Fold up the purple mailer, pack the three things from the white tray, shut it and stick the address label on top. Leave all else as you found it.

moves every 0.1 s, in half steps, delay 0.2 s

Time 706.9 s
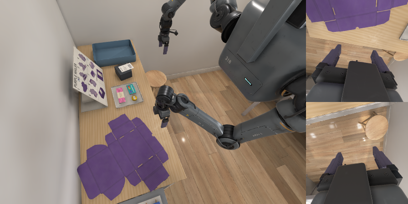C555 R530679506500600500469500595094e577550505 L523683348500600500470500595094e600659314

hold
R500496500 L500496500
R500484500e500484500 L500484500e500484500
R500470500e498470501 L500470500e500468500
R498458501e500460500 L498458501e500460500
R500450500e504454498 L500450500e496458502
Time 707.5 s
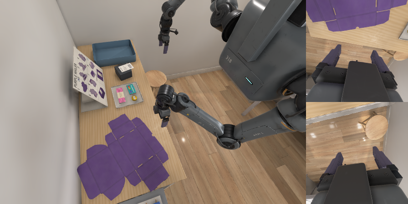C555 R530676506500600500469500595094e577549504 L523680348500600500470500595094e600657314

R500450500e504454498 L500450500e498458501
R500458500e500458500 L500458500e500458500
R500460500e500460500 L500460500e500458500
R500460500e498460501 L502462499e500458500
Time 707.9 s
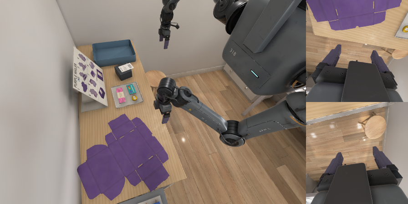C555 R530665506500600500469500595094e578536504 L522669348500600500470500595094e599646314

R500460500e498458501 L500460500e500458500
R502460499e500458500 L500458500e500458500
R500458500e500458500 L500458500e500458500
R500460500e498460501 L500462500e502460499
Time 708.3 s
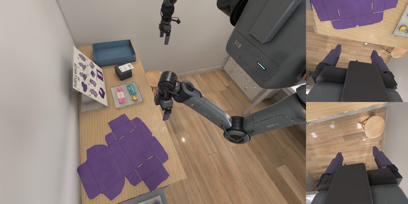C555 R530656506500600500469500595094e578527504 L522659348500600500470500595094e599636314

R500470500e495466503 L500470500e504460498
R500486500e495482503 L500484500e504474500
hold
hold
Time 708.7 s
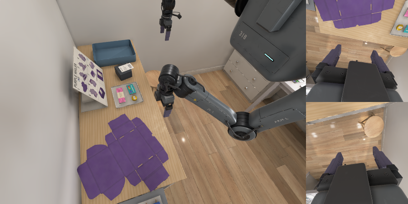C555 R530649506500600500469500595094e577521504 L522653348500600500470500595094e600630314

L500498500
hold
hold
B503498502
B510494507
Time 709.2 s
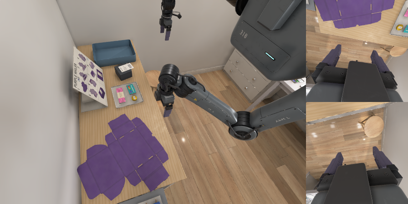C555 R530649506500600500469500595094e577520505 L523653348500600500470500595094e600629314

B520489515
B531484522
B540480528
B547477532
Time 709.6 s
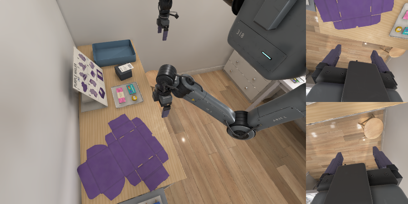C555 R523649505500600500467500594094e569520505 L519653347500600500468500595094e597629314

B552474537
B555472539
B557471540
B557472540
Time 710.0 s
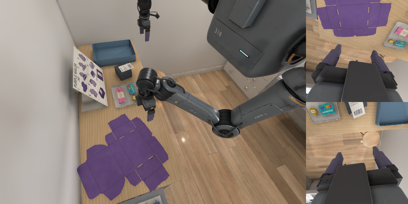C555 R488649498500600500458500591094e534520502 L499653341500600500459500591094e580629315

B555473539
B551475536
B545477532
B537481526
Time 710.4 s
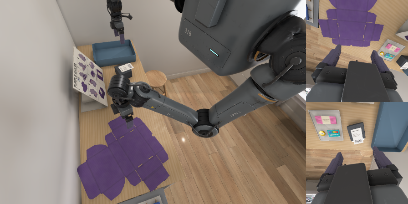C555 R445649485500600500447500585094e490520494 L475653330500600500448500585094e559629315

B527486520
B518491513
B508495506
hold
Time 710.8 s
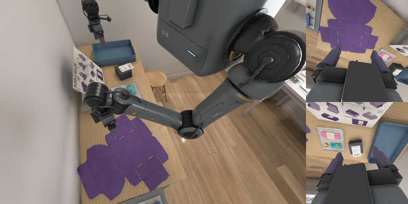C555 R417649472500600500440500580094e462520486 L460653321500600500441500581094e545629313

hold
hold
hold
hold
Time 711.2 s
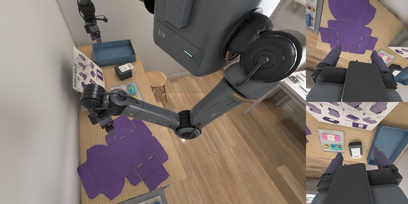C555 R414649471500600500440500580094e458520485 L459653320500600500440500580094e543629313

R523526474503488505493 L507530497495512504500
R548554447502474510486 L514560493491522509497
R561566433503470512500 L522572490490526507500
R556562436504470514479 L516570492491526509495
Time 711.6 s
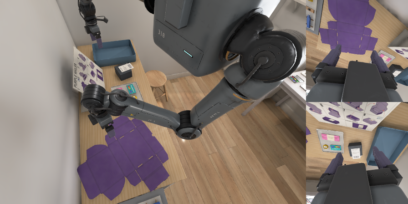C555 R415651469498600501437498577094e458521485 L459655319499600499443500582094e545629312

R552560438506470513500 L514568493489526510500
R556560436505472511493 L518568491489526510500
R558562435503472512500 L518568491491526509500
R554560437504470514493 L517568494491526509496
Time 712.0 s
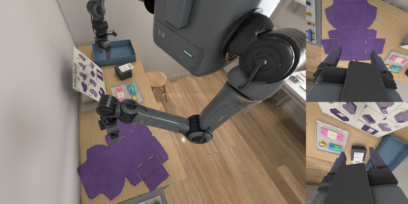C555 R428665455489599503421489561073e453529485 L463671318492599491460505592089e556632309

R555560439504470514500 L514564493492526511500
R556562436503470512493 L514562493494528510500
R556562436503470512500 L515558495495528509500
R556558436505470511494 L515554495497528508496
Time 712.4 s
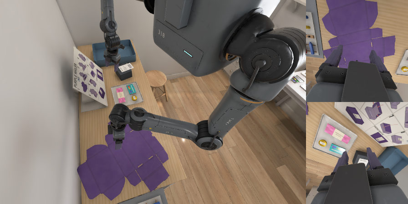C555 R440679441479598502411480541059e446546483 L466686316483598487479509597085e564632303

R558556435504472509500 L514548496497528508500
R559556432504472509493 L514546498499528507500
R559556432503470507500 L513542498502528508500
R560554430503470505493e514606449 L513538498502528508496
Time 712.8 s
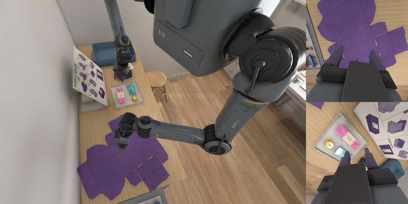C555 R454694425470596499406471517040e444576476 L470700315473596489502512599081e572631299

R560550430504472505500e512598441 L511534499503528505500
R558546426504472503494 L511530499503528505500
R561542427504472500500 L510528502505528506500
R563540426505474497494 L511526504506528504497
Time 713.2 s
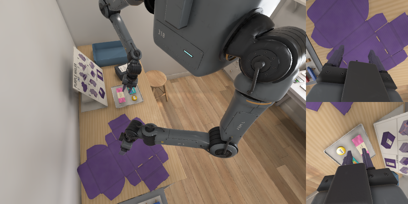C555 R468706409467594495406467495026e448597463 L473708315467594497523511597077e576631296

R563536424506474495500 L510522502506528504500
R564530421506474493495 L508518503508528503500
R565526423506476488500 L508516503508528503500
R565522423507478486495 L506516504508528503496
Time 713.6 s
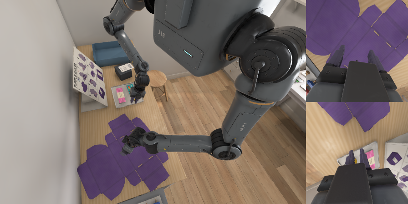C555 R480713394470595493408469477020e452609454 L475713315464593507541508591074e577630295

R565518423508478483500 L506516504508528503500
R567514417509478482500 L508516503508528503500
R568514419509480482500 L508516503508528503500
R568514419507480481490 L508514503510528502496
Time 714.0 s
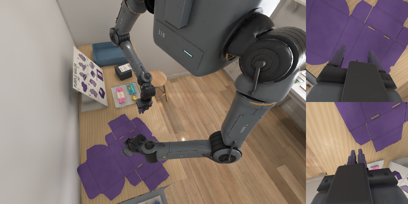C555 R496719375483598494412482457010e465622443 L477717316466591522562504579070e574629291

R566514420507478481500 L509514505510528502500
R562512424508480483500 L506514504508526503500
R539506455506488488500 L505510502504516500500
R512502488 L503502501502506499500
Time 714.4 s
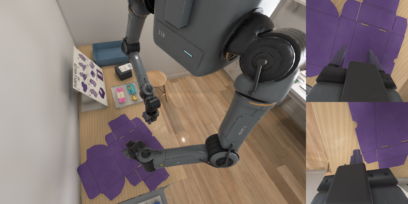C555 R511722357497600498418496443000e481630431 L479720317470589535577500564066e568628287

R497502504 L498500505
hold
hold
hold
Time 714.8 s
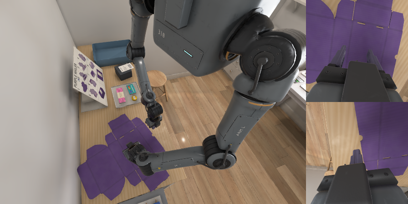C555 R514723353500600500420500440000e484631429 L479721317472588538580499560066e567628287

R500512500 L502532504
R501524502 L504562505
R501526502 L506552504
R503526501 L503528501498500501500
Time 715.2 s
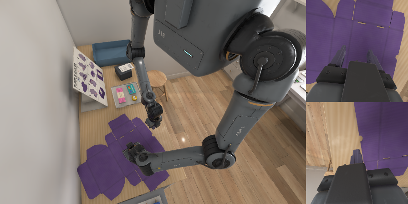C555 R514725353500600500420500440000e484631428 L479726318472588538580499560066e564628289

R503526501 L504516498
R502526504 L503514501
R501516502
hold
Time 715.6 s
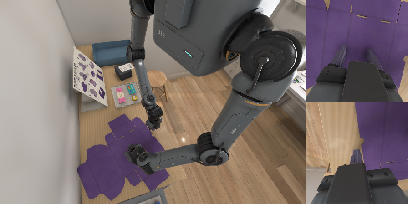C555 R515731353500600500420500440000e484631426 L480732318472588538580500560066e562628290

L501508502
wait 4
R501500502
hold
hold
hold
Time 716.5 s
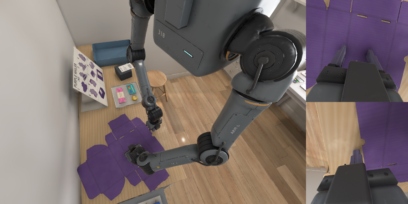C555 R515732354500600500420500440000e484631425 L480732318472588538580500560066e562628290

R498510501 L504514505
R496518497 L510518506
R493512494
R491504495
R489502496
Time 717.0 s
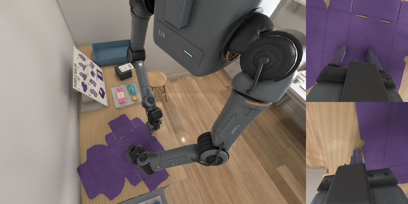C555 R514734353500600500420500440000e484632424 L480732318472588538580500560066e563628290

R488500493
R490494494
R491484495
R490472494
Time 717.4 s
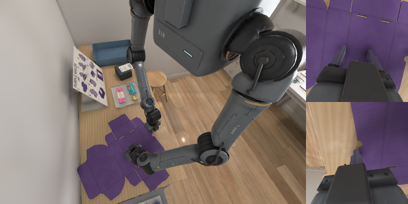C555 R513734352501600501420501440000e484632423 L480732318471588538580500560066e563629290

R487466491
R481460487
R473454480
R462458471
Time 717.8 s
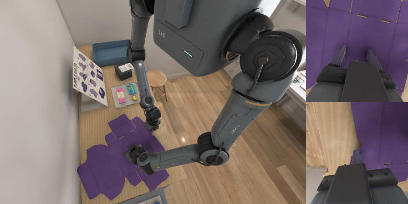C555 R512730352501600501420501439000e484632425 L480732318471588538580500560066e563629290

R453466467495502503500
R441478464487510506500
R434492467479516508500
R426510475475516512500
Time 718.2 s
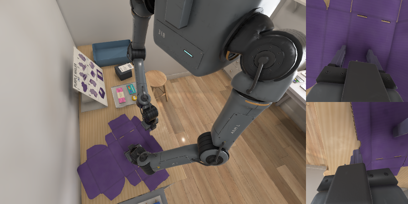C555 R507721348501600501421502439000e485631427 L480732318471588538580500560066e562628290

R423526488476516516500
R427546506480518518500
R440544500479518517500
R453544504479518517500e473494490
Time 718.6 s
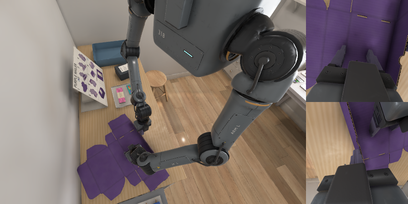C555 R492721341492598482415484451000e472628429 L480732318471588538580500560066e563629290

R467536515482520513500
R489518543490518502500
R512502572500516491500
R530490587504514485500
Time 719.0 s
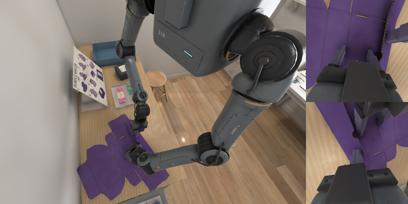C555 R487726339482593468412470464000e469627429 L480732318471588538580500560066e562629290

R540476572500514482500
R513486569500516480500
R484500569500516480500
R465508572498518481500
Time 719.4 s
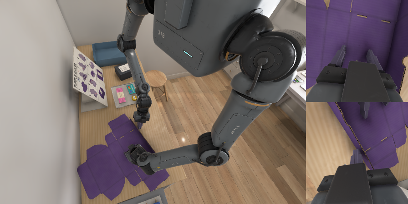C555 R492723356488595470405480475000e469623446 L480732318471588538580500560066e563629290

R462510569498516481500e475462550
R475506545498510487500
R492502515
R504502503
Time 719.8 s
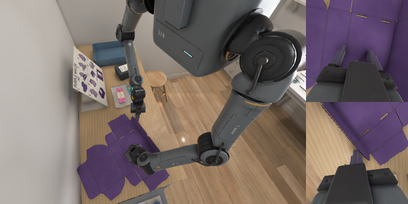C555 R485725370497595469401493487000e465616456 L480732318472588538580500560066e563629290

hold
hold
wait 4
R480496490499512489500 L510520506
R457490474500522480500
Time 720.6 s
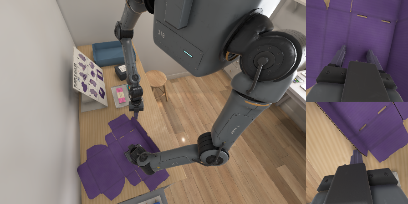C555 R485725371498595469401494488000e465616456 L480732318472588538580500560066e563629290

R447490459499526478500
R460494448501528478500
R478498444501528478500
R497500442501528478500
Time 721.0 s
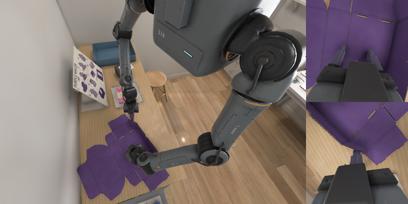C555 R478723365505595468400505501000e464616453 L480732318471588538580500560066e563629290

R525502446504528480500
R542502449506530484500
R550504465507530486500
R547506482507528486500
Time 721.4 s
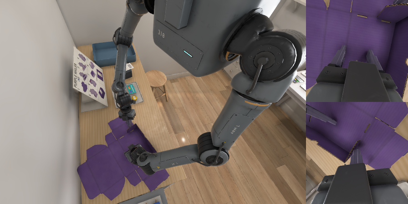C555 R477723353513594467405521522000e466622444 L480732318472588538580500560066e563629290

R546510494506528488500
R537512503506528490500e528508498
R492494517512526497500
R439474525517522503500
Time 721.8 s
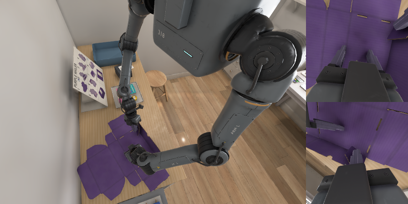C555 R488725347515594469416529546000e476627440 L480732318471588538580500560066e563629290

R411476522520520506500
R405494514520520506500
R406514502520518504500
R406528498518516505500
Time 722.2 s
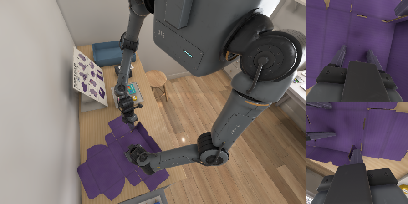C555 R477721351510597477424522561000e474626441 L480732318472588538580500560066e563629290

R409530494516514506500
R410532496516514506500
R409532494516516506500
R415530494516516506500
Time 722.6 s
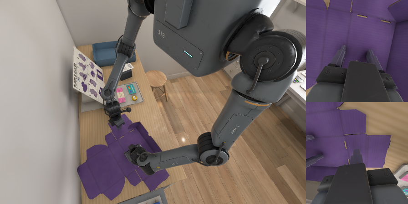C555 R456726350504599490432510573000e469627429 L480732318471588538580500560066e563629290

R450516497511508504500
R485504501
hold
hold
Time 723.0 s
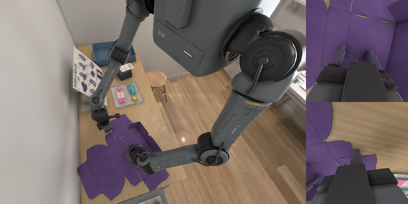C555 R439732348500600500439500579000e464627415 L480732318471588538580500560066e563629290

R503512501
R505522496
R507514492
R508504494
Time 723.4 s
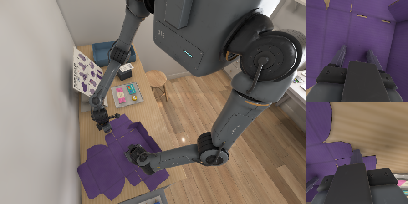C555 R439734348500600500439500579000e464627413 L480732318472588538580500560066e563629290

R512504492
R513502490
R513494490
R515486489
